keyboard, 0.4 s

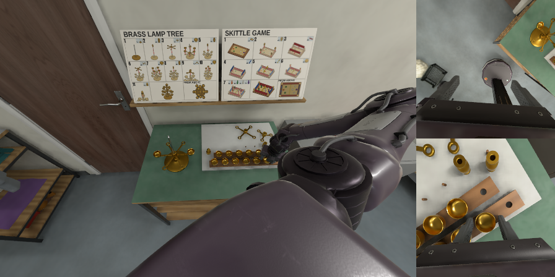R 346 705 426, 9 98 19, 89 1 -45, 52. L -408 248 60, 0 100 0, 78 0 62, 110. Base. Head -39 50. Camera 751, 0 77 64, 100 0 0

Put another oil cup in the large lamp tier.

R> a1 x40
